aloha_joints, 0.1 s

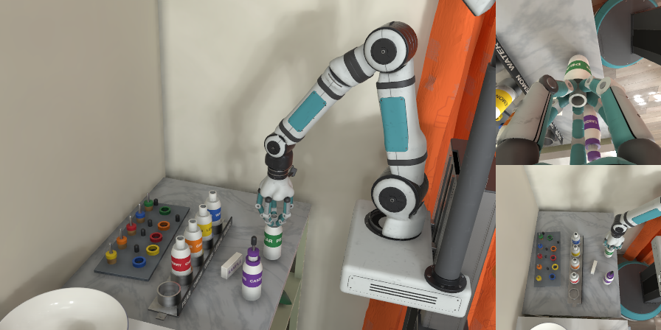R joints 15 7 139 0 34 -125, 392 -90 146, 0 0 -100, -34 94 0, 19, tips 0 -17 147, 15 -5 147, 11 13 147, -11 15 147, -18 -5 146. Torso joints 757. Base. Camera 139 1166 995, 23 -85 -46, -96 -28 4
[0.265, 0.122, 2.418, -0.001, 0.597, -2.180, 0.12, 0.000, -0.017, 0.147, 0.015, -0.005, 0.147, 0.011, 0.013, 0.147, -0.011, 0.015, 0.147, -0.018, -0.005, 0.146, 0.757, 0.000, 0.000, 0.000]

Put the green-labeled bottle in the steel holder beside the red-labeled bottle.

[0.234, 0.045, 2.399, -0.001, 0.695, -2.149, 0.03, 0.000, -0.004, 0.140, -0.004, 0.001, 0.135, -0.001, -0.001, 0.136, 0.002, -0.003, 0.135, 0.000, 0.000, 0.136, 0.757, 0.000, 0.000, 0.000]
